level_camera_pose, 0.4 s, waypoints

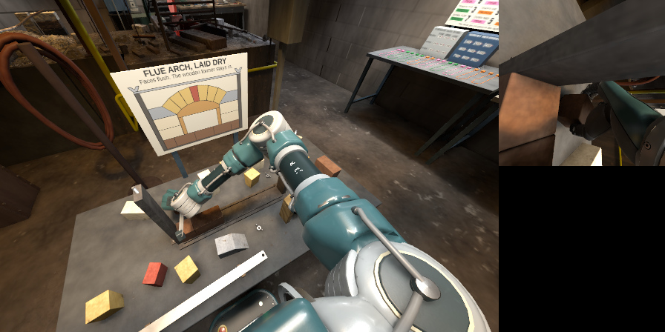R -287 629 342, 3 87 50, -100 0 7, 51, tips 15 13 125, 23 79 125, 6 79 125, -10 40 61, -21 40 55. Base. Camera 683, 0 75 66, 100 0 0
R428657335503587550400500507051t500500500i500500500m500500500r500500500l500500500 B500500500

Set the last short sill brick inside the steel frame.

R444642339512587548403500525036t503540488i498478495m500479494r500500497l500500498
